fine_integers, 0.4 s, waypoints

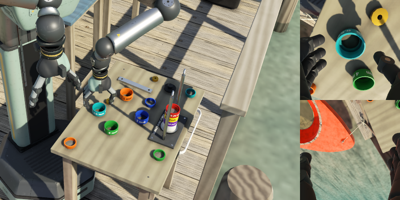R 497 -245 432, 0 0 -100, 0 100 0, 126, tips 0 -75 145, 23 74 147, 0 74 147, -23 74 147. L 330 73 65, 0 0 -100, 58 81 1, 80, tips 0 49 145, 23 -48 146, 0 -48 147, -23 -48 147. Base. Camera 1297 -751 1334, -46 55 -70, 69 72 11
49651,-24532,43247,-3,-31404,-8,12610,0,-7531,14509,2303,7364,14674,0,7364,14673,-2303,7365,14673,33040,7339,6479,9546,29897,79,7955,0,4909,14495,2303,-4754,14647,0,-4817,14685,-2303,-4814,14659,0,0,0

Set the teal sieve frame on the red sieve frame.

49662,-24505,43242,-4,-31413,0,12610,0,-7528,14510,2303,7360,14675,0,7360,14675,-2303,7360,14675,32989,7503,4926,9558,29897,46,7162,0,4409,14495,2303,-4254,14647,0,-4317,14685,-2303,-4314,14659,-10,-9,-4
